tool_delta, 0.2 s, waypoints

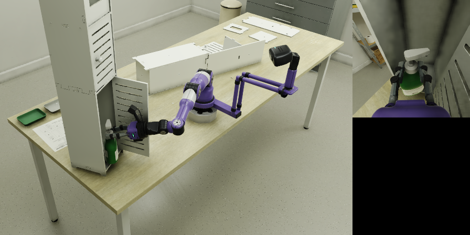R -228 869 1088, -96 24 11, 12 0 99, 30. Camera 1043, 1 59 81, 100 -2 0

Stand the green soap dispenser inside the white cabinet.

R503511527496500501490
